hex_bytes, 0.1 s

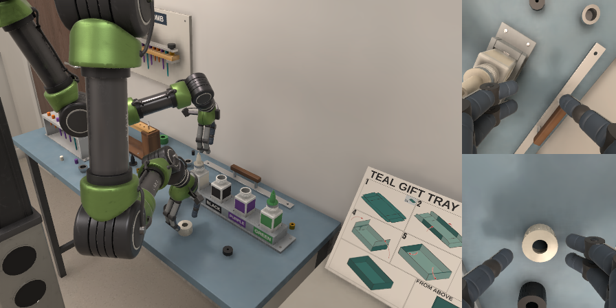R -115 755 906, 0 100 0, -70 0 -72, 56, tips 0 -37 146, 12 37 147, -12 36 147. L -60 646 1166, 1 100 -1, 28 1 96, 44, tips 0 31 145, 12 -30 146, -12 -30 147. Base. Camera 804, 1 50 86, 100 -3 0

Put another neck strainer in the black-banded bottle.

8008008008008008008C48008008008008008008008008008DD8CB87B7FC7FF7B8A62800800800800800800800800800800800800
